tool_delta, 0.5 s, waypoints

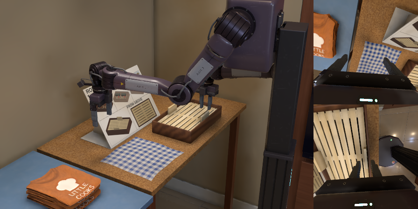R 238 877 1935, -1 100 0, 84 1 -54, 31. L -230 786 1621, 0 100 0, 38 0 93, 110. Base. Camera 1002, 0 41 91, 100 0 0

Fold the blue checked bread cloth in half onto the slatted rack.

R493497500500500490500 L496500504500504508492 B500500500
